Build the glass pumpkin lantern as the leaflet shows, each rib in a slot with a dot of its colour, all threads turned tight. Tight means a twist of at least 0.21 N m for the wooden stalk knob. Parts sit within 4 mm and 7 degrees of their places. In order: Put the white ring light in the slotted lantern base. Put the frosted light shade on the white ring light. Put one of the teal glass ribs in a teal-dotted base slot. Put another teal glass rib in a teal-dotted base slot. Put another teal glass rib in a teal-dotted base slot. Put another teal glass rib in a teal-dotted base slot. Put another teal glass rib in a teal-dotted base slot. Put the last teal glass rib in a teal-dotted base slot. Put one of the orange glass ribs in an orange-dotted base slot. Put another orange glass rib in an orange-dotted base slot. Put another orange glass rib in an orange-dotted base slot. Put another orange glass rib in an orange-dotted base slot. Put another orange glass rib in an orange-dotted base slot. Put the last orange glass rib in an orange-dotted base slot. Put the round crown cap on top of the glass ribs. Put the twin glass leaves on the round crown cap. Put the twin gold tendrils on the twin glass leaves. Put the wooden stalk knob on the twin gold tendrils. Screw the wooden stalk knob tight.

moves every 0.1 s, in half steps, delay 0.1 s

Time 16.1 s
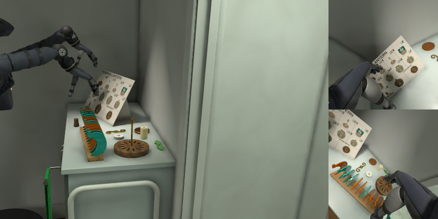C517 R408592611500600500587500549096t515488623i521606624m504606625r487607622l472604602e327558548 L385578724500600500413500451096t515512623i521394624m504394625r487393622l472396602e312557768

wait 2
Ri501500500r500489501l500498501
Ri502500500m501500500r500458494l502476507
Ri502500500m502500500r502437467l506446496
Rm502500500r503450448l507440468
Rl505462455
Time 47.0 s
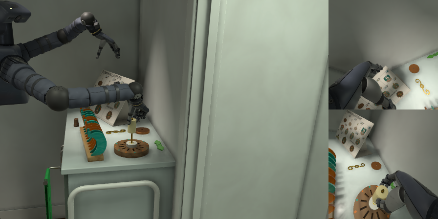C517 R467623607473595515547499588033t516523624i524571625m506571625r490543556l478542551e404580536 L424558687500600500411500454096t515512623i521394624m504394625r487393622l472396602e352537733

R498552500e500508502
R498548500
R500536500
R500524500
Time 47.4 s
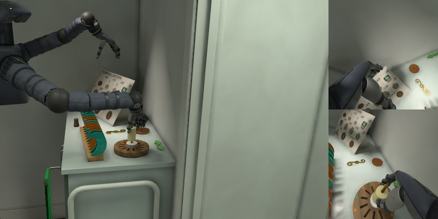C517 R467634607472595515547499588033t516523624i524571625m506571625r490543556l478542551e404582536 L425558687500600500411500454096t515512623i521394624m504394625r487393622l472396602e352537733

R500512500
hold
hold
Rt500510498i499495499m500495499
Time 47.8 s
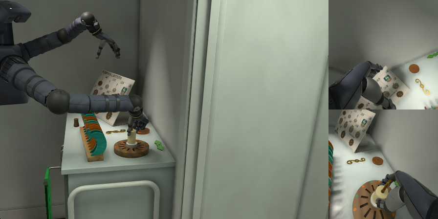C517 R467635607473595515547499588033t516523624i524571625m506571625r490543556l478542551e404582537 L424558687500600500411500454096t515512623i521394624m504394625r487393622l472396602e352537733

R498498500500498500500t500503500i500498500m500498500
Rt500499500i500501500m500501500
R500496500500500500500t500498500i500502500m500502500
R502494500500502500500t500497500i500503500m500504500
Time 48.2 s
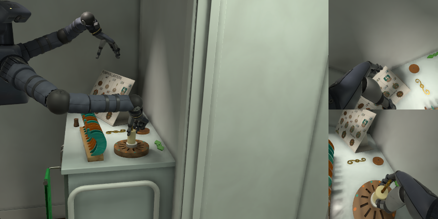C517 R467635607472595515546499589037t515521624i524572625m506573625r490543556l478542551e404582537 L424558687500600500411500454096t515512623i521394624m504394625r487393622l472396602e352537733

R504486498t500496500i500504500m500504500
R508468496t500492500i500508500m500507500r500498504l501498504
R514446491m500506500l500499503
R521428489r500498507l501498505
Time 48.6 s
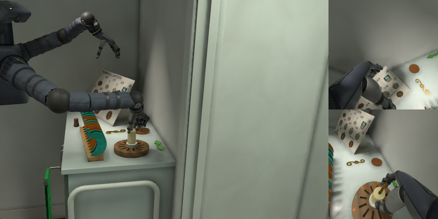C517 R468628606473595516547499588051t515514625i524580625m507580625r490541559l478540554e404581537 L424558687500600500411500454096t515512623i521394624m504394625r487393622l472396602e352537733

R523418487r500500504l500499503
R519432489r500500504l500500503
R512454493r500500502l500500502
R506476498r500500502
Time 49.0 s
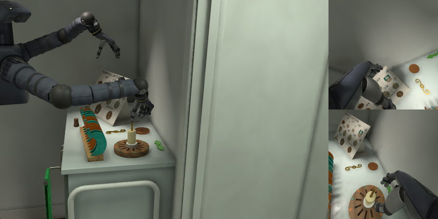C517 R473614603473595515547499588054t515512624i524581625m507581625r490541564l478540557e407577539 L424558687500600500411500454096t515512623i521394624m504394625r487393622l472396602e352537733

Rr500500502l501500501
Rl501500501
Rr500499501
Rl500499501
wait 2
R500502500
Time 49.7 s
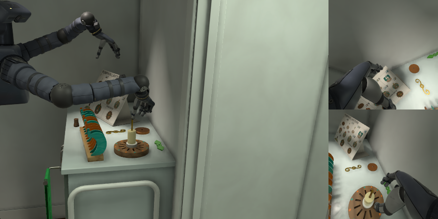C517 R473613603473595515547499588054t515512624i524581625m507581625r490540566l479539559e407577539 L424558687500600500411500454096t515512623i521394624m504394625r487393622l472396602e352537733

hold
hold
hold
L517492477491510488500
L538480452481520477500
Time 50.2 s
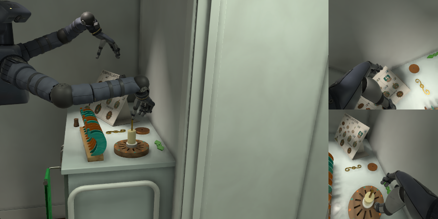C517 R473613603473595515547499588054t515512624i524581625m507581625r490540566l479539559e407577539 L425557686501600499411501455096t515512623i521394624m504394625r487393622l472396602e352537733

L552462425470532463500
L559442403462540454500
L549424393460544450500
L533414396457544448500
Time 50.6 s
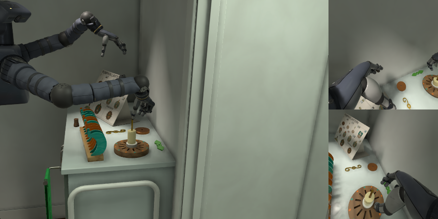C517 R473613603473595515547499588054t515512624i524581625m507581625r490540566l479539559e407577539 L438547667526593472405519477096t515512623i521394624m504394625r487393622l472396602e356543732

L513402401457546446500
L500398412459544448500
L489412434466536458500
L486436457474526469500
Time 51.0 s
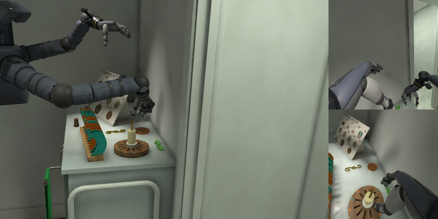C517 R473613603473595515547499588054t515512624i524581625m507581625r490540566l479539559e407577539 L441525645541566437414551497096t515512623i521394624m504394625r487393622l472396602e359551729

L489464479485514483500e510524492
L496488492494504494500e506514494
hold
hold
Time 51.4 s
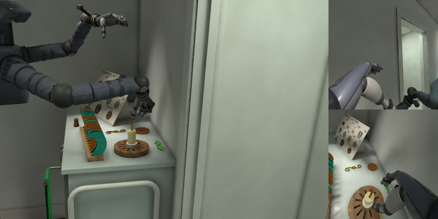C517 R473613603473595515547499588054t515512624i524581625m507581625r490540566l479539559e407577539 L439518640541555428420560500096t515512623i521394624m504394625r487393622l472396602e361554728

hold
L498500500498500502500
L496500498496502502500
L494500494494504504500e498494502
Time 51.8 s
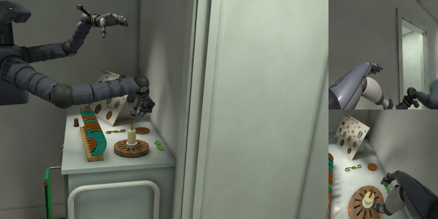C517 R473613603473595515547499588054t515512624i524581625m507581625r490540566l479539559e407577539 L439518640540555427419559499096t515512623i521394624m504394625r487393622l472396602e361554728

L490498490490506508500
L485496489487508511500e496490504
L481494485485510513500e494488506
L479492485483510515500e494488506
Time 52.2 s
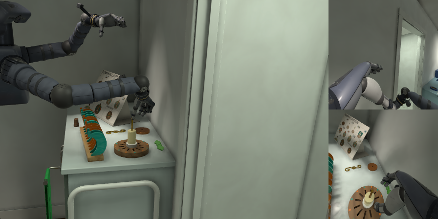C517 R473613603473595515547499588054t515512624i524581625m507581625r490540566l479539559e407577539 L435517637532550420415552499096t515512623i521394624m504394625r487393622l472396602e360552729

L477492483479512519500e494488506
L475490483475514523500e492486508
L473484483471514525500e490486510
L471482485467514530500e489482511
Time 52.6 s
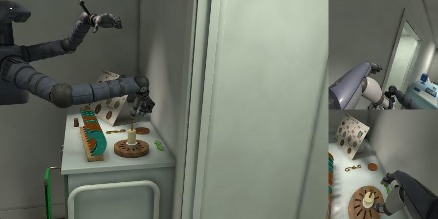C517 R473613603473595515547499589054t515512624i524581625m507581625r490540566l479539559e407577539 L429514633516538409407537499096t515512623i521394624m504394625r487393622l472396602e358549731

L471480487466514534500e489482511
L471476489464514536500e487478511
L474472493460514540500e487478511
L478468499458514542500e487480511
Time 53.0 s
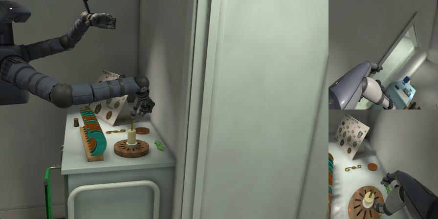C517 R473613603473595515547499588054t515512624i524581625m507581625r490540566l479539559e407577539 L423508630498512401400509503096t515512623i521394624m504394625r487393622l472396602e355545733

L482466505456512546500e483476513
L487462511452510550500e483478513
L493460516448510553500e483476511
L501460524447508555500e481474511
